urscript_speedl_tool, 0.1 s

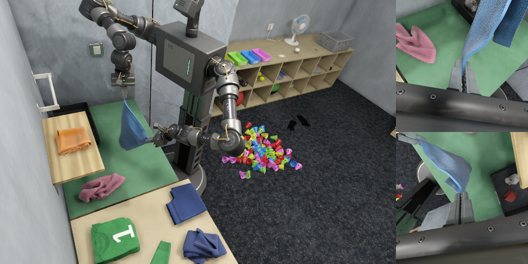R -263 814 1057, 0 100 0, -97 0 -25, 1. L -124 1029 959, -72 65 24, 32 1 95, 4. Base. Camera 2058, 10 69 72, 99 -15 0

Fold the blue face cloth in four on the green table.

speedl(in_tool([-0.028, -0.004, 0.021, 0.01, 0.00, -0.23]), a=5) # right
rq_move(255) # right
speedl(in_tool([-0.007, 0.001, -0.034, -0.17, -0.31, 0.18]), a=5) # left
rq_move(241) # left
set_base([0.000, 0.000, 0.00])
